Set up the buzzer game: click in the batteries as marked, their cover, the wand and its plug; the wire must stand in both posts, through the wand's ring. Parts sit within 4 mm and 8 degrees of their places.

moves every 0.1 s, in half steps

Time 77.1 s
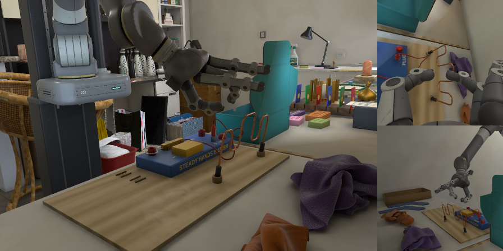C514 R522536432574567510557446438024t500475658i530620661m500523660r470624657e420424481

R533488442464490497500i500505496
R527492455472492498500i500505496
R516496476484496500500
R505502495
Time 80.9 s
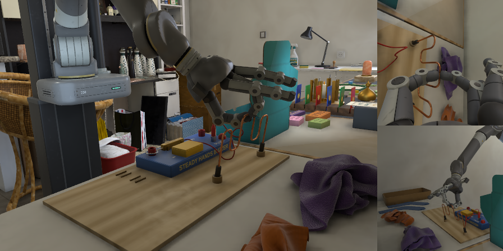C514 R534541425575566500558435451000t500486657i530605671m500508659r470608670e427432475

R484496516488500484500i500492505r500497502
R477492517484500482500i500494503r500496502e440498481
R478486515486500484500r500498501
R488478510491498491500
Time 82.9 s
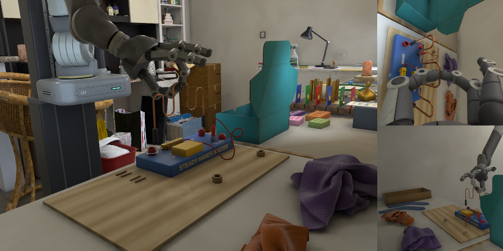C514 R494526453583556493549423459000t500486657i530595676m500508659r470594676e400409504

R480502513
R489502506
hold
R502502500
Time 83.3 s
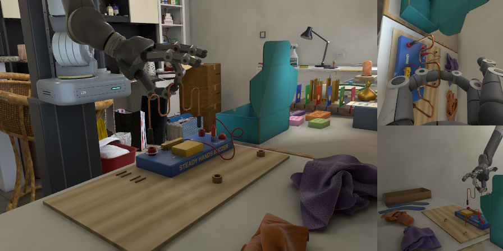C514 R492526454583556494549423459000t500486657i530595676m500508659r470594676e400408506

hold
R500500500
hold
hold
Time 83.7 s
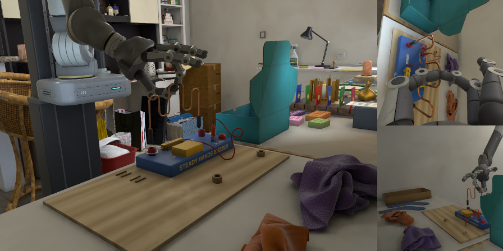C514 R492526454583556494549423459000t500486657i530595676m500508659r470594676e400408506

R500500498504504499500
R500500498507508497500
R500502498505506497500
R500504500
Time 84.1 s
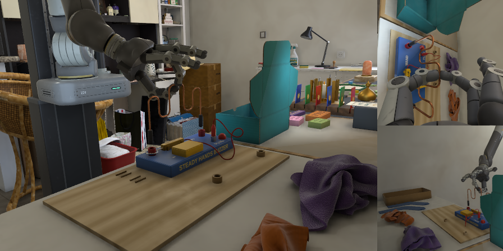C514 R492527454583555493546423455000t500486657i530595676m500508659r470594676e400409505

hold
R500500500
hold
hold
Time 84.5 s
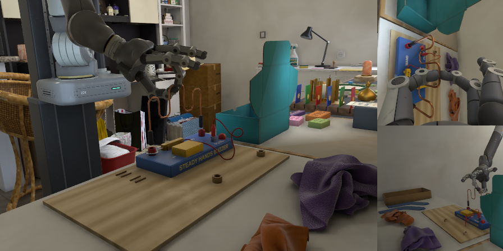C514 R492527454584554493546423455000t500486657i530595676m500508659r470594676e400409504

R502502500
R502504500
R500508500
R500512500e493506481
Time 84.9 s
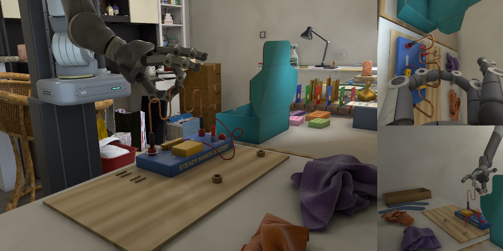C514 R493528454584554493546423455000t500486657i530595676m500508659r470594676e400409503

R500514500
R498514500
R500516502
R500516500
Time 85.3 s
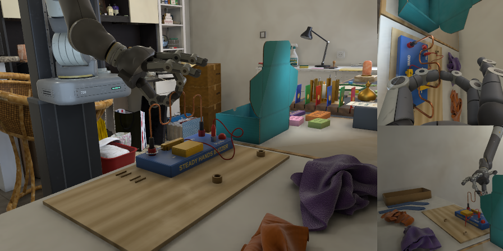C514 R493532454584554493546423455000t500486657i530595676m500508659r470594676e399411499

R500512500
R500508500
hold
hold
hold
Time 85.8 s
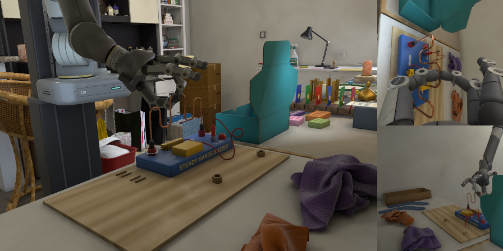C514 R493533454584554493546423455000t500486657i530595676m500508659r470594676e399412497

Rt500503499m500494497
Rt500501500m500499500
Rt500498500m500501500
Rt500497500m500502500
Rt500496499m500503499
Rt500493500i500508496m500508500r500509496
Rt500495500i500517491m500508500r500519490
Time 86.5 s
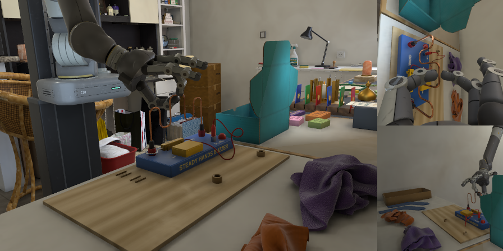C514 R493533454584554493546423455007t500482657i530596676m500513659r470596675e399412497

Rt500498501i500517490m500506501r500518490
Ri500516489r500516489
Ri500514489r500513490
Ri500511491r500510492
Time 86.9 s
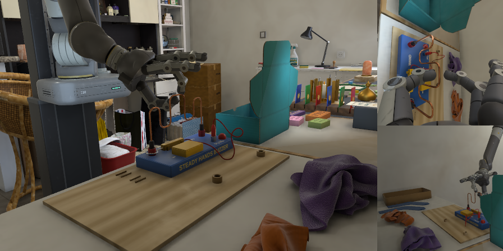C514 R493533454584554493546423455015t500479658i530617663m500518660r470617663e399412497

hold
Ri500504497r500504497
hold
hold
R496498501t500491500m500509500
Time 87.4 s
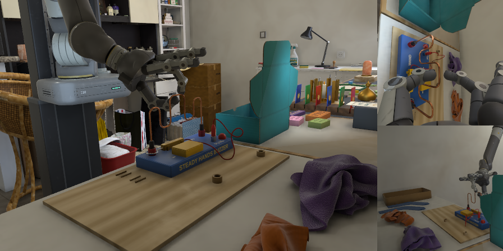C514 R493533454584554493546423455015t500480658i530625657m500518660r470625657e399412497

R490494501t500483501m500517502
R480488501t500481508m500524514
R469480502t500475517m500526518
R455470504t500476516m500521513
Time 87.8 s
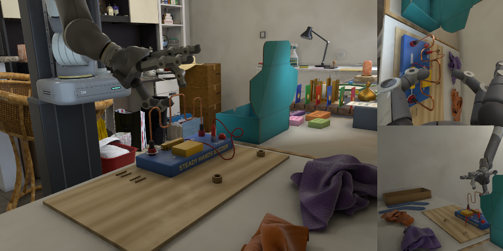C514 R488531454583555492546423455059t500461665i530625657m500543672r470625657e398410501

R443458506m500513506
R436446507
R437438505
R443442504t500500499
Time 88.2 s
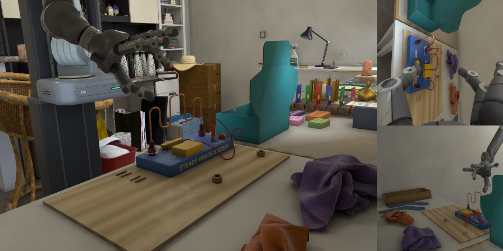C514 R475519455583555492546423455090t500442676i530625657m500555678r470625657e398405519

R455452504
R475474502
R494492501
R500500498t500499500
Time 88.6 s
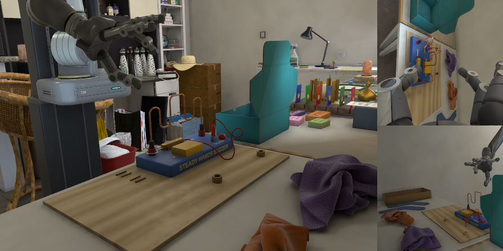C514 R468513456583555492546423455089t500443676i530625657m500556678r470625657e399403528

hold
hold
hold
hold
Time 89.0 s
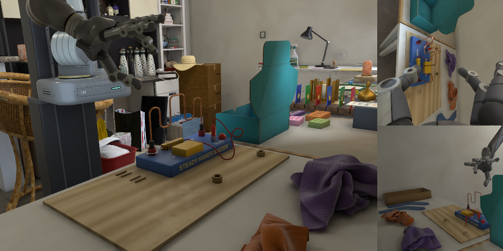C514 R469513456583555493546423455090t500443676i530625657m500556678r470625657e399403528

hold
hold
hold
hold
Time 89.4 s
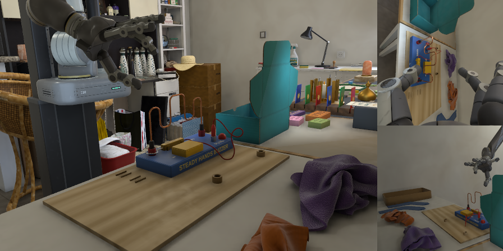C514 R469513456584555493546423455090t500442676i530625657m500556678r470625657e399403528

done
